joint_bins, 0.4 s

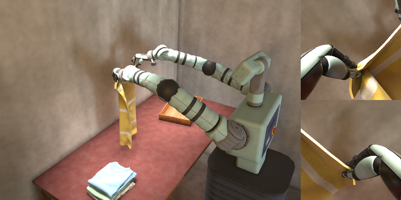R joints 101 30 -60 43 74 -50 43, 748 -56 519, 50 17 -85, 83 20 53, 0, tips 13 32 106, 19 42 105, 4 42 106. L joints 128 48 -129 68 -80 15 -134, 709 144 520, 48 -25 -84, -85 10 -52, 0, tips 16 -30 106, 19 -43 106, 4 -37 103. Torso joints 327. Base. Camera -215 1124 1151, 51 -70 -50, -82 -57 -2

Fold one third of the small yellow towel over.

128 128 128 128 128 128 128 0 128 128 128 128 128 128 128 128 128 128 128 128 128 128 128 128 0 128 128 128 128 128 128 128 128 128 128 128 128 128
